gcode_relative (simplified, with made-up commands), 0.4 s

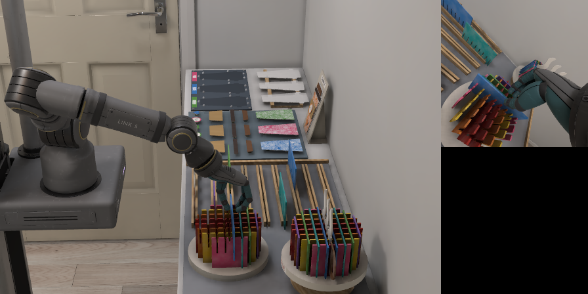R 451 -203 947, 0 1 -100, 100 0 0, 11, tips 13 27 105, 18 51 105, 4 51 105. Base. Camera 390 -1490 1811, 2 87 -49, 100 -3 0

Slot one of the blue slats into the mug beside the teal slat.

G91 G1 X-0.5 Y0.0 Z0.2 A0.0 B0.0 C0.0 S1.7
M100 (thumb) -0.1 5.5 0.0
M100 (index) 0.0 -3.5 1.0
M100 (middle) -0.6 -3.9 1.1
